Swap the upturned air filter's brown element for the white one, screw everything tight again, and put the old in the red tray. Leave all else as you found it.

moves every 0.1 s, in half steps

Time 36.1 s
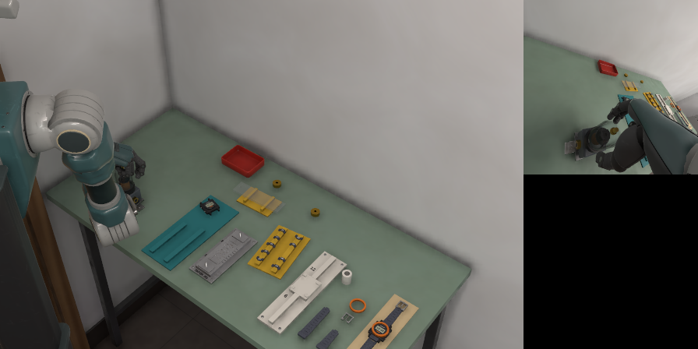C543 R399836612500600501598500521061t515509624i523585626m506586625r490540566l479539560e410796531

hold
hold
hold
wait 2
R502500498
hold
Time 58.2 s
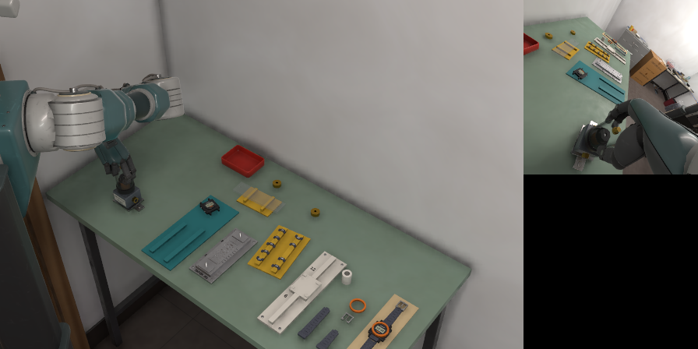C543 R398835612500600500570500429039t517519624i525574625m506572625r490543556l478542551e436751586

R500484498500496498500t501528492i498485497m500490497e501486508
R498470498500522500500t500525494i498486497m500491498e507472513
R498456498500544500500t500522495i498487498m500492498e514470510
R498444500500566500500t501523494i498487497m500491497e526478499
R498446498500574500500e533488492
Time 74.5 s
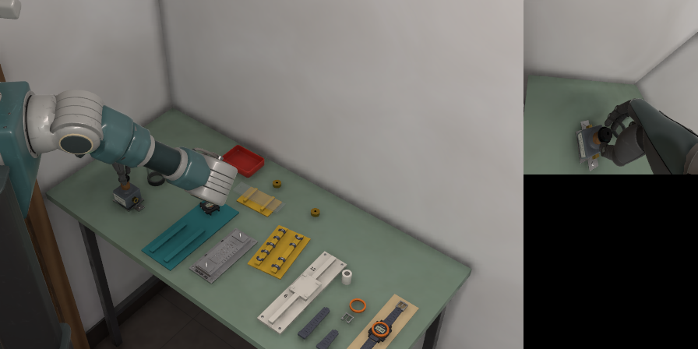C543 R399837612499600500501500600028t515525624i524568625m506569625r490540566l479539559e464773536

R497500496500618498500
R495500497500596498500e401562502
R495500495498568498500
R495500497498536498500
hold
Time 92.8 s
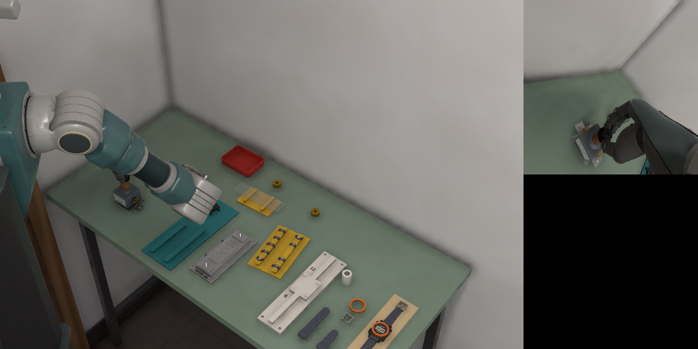C543 R399836612501600500511500599016t514531624i523562625m506562626r490540559l479540553e459778534

R496500499500386500500l500501498
R496500499500392502500r499501498
R496500499500404502500t502510497r499501499l500501499
R496500499500420502500
R496500499500432500500r500502499e512434563
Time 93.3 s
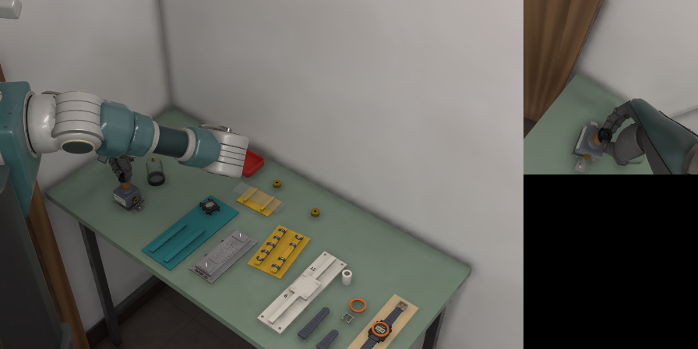C543 R399836613500600500431500572016t514531624i524561625m506562625r490542557l478542551e474757547

R496500499500436500500
R498500498500436500500
R496500499500436500500
R496500499500434500500
R495500497500428500500
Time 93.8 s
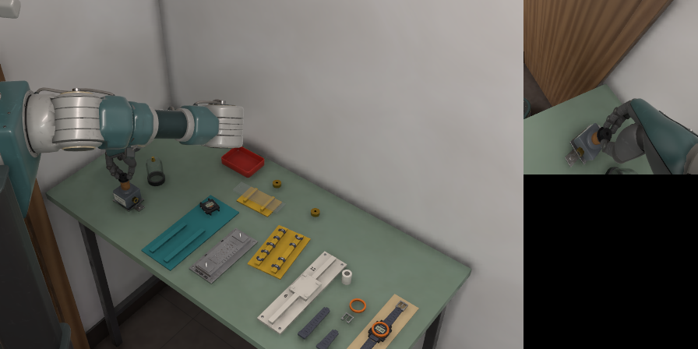C543 R399836613500600500405500531016t516531624i524562625m506562625r490543556l478542551e472749558

R495500497500408500500
R493500497500390500500
R493500497500382500500
R495500495500380500500t499509497e420506574
R495500495502380498500
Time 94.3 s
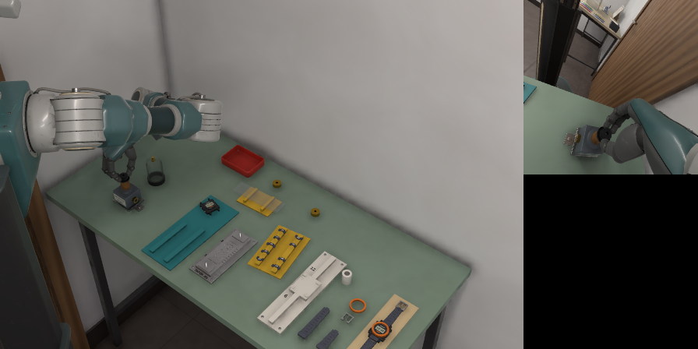C543 R398836613499600500420499440016t516531624i524562626m506562625r490543556l478542551e457754571

R495500495502380498500
R497500494502380498500
R497500494502380498500e426484552
R499500494502380498500
R499500494501388496500e448478536
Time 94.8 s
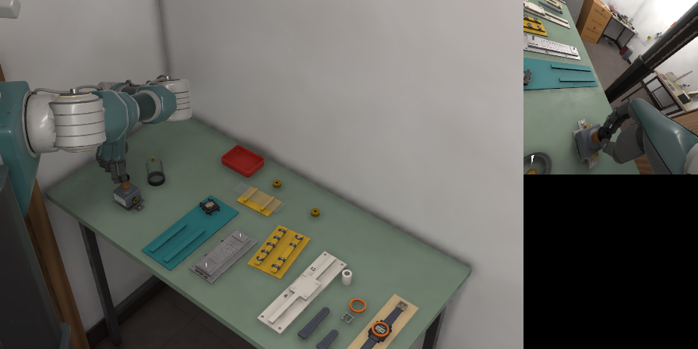C543 R398836613499600500509500400015t515532623i524563626m506562625r490543556l478542551e440751585

R499500494501408496500
R499496496500434498500
R499488496500466500500
R498480498
R498474498502498498500t501507499i499494498
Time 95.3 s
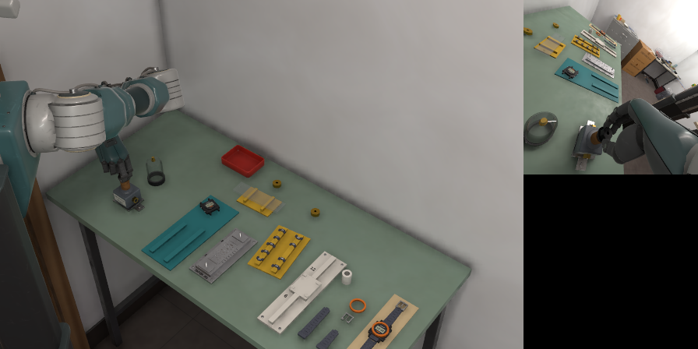C543 R398834612500600500555500417014t514532623i524563626m506560625r490543556l478542551e436747588

R497476496
hold
R497496496t501509498i499494498
hold
R498498498
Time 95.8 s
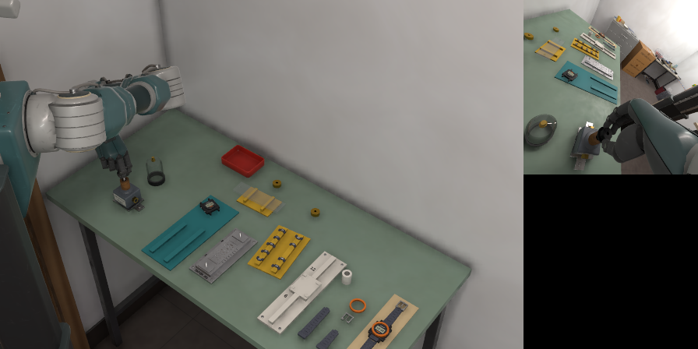C543 R398831612500600500556500417014t514532624i524562625m506560625r490543556l478542551e437746588

hold
R500492498500508500500
R500482498500518500500
R506474497500538500500
R514474497500558500500
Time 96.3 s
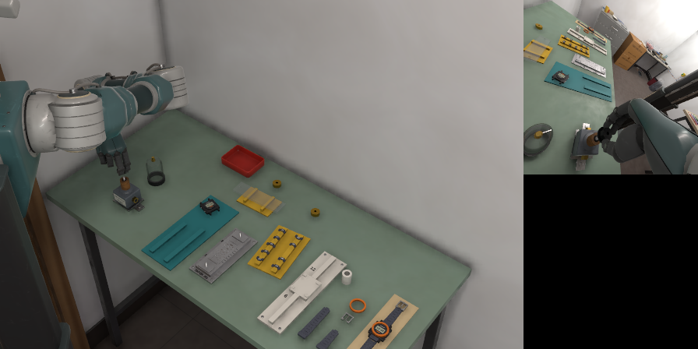C543 R399827612501600500540500408014t514532624i524562625m506560625r490543556l478542551e439745588

R532492498500580500500t503509497i499493498e550500476
R547516501500596502500e558508465
R564544502498606502500e564520451
R573566500498610502500e560530442
R575580500500608500500e556534439
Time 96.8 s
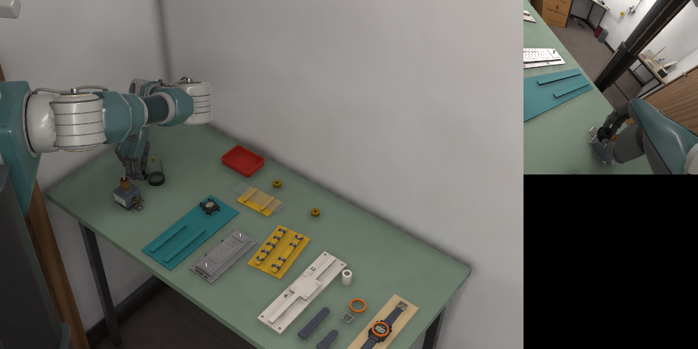C543 R413836613500600499456499410014t515532624i525562625m506560625r490543556l478542551e454749578

R571582501500606500500e547532438
R559580501500598500500
R547572499502584500500
R526562499502562500500
R512548498502540500500
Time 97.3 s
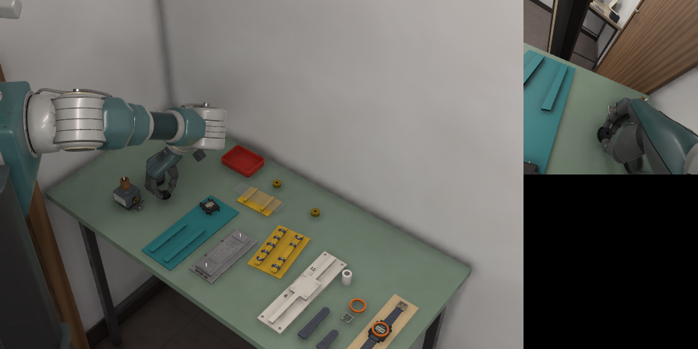C543 R426854613500600499408500461014t515532624i525562625m506560625r490543556l478542551e462756565

R500530498502520500500
R498516498
hold
hold
Rt502509498i498493498m500499500
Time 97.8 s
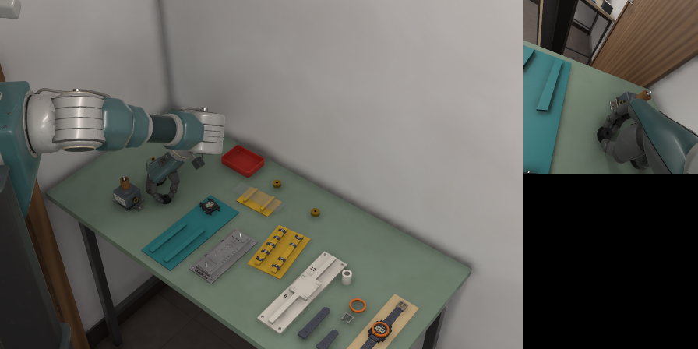C543 R426858613500600500406500466014t515532624i525562625m506560624r490543556l478542551e461759564

hold
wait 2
Rt502508498
Rt501504499i499497499m500499500
Rt500499500i500501500m500501500
Rt500499500
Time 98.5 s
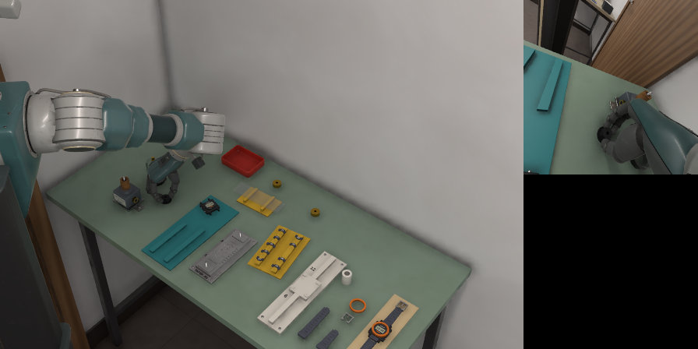C543 R426858613500600500406500466015t515532624i524563626m506560625r490543556l478542551e461759564

Rt500498500i500502500m500502500
Rt500498500i500502500m500503500
Rt500498500i500502500m500503500
hold
Ri500501500
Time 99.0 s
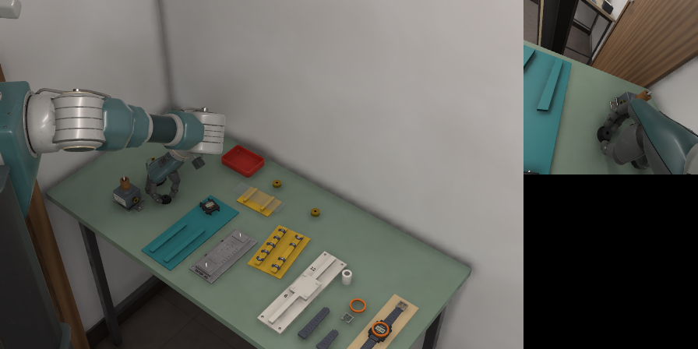C543 R426858613500600500406500466021t514529624i524566626m506564625r490543556l478542551e461759564

R497492496498506500500
R498480498496514499500
R497458496494530499500t500494500i500506500m500507500r500498503l501498502
R493434493489548498500t501488500i500511499m500513500r500499503l500499503e554454474
R487412484484566499500t501487500i499511499m500513500r500498506l500498506
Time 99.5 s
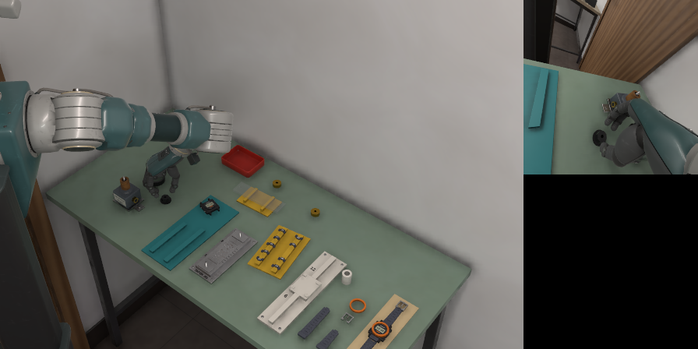C543 R425852613500600497402500479029t514525624i524570626m506568625r490542558l478541552e467754560

R477396476480578500500i499507500r500500504
R469390465476588504500r500500502l500500503
R462386460477592508500r500500502l501500502
R462396458480584512500r500500502
R467412464484572511500r500500502
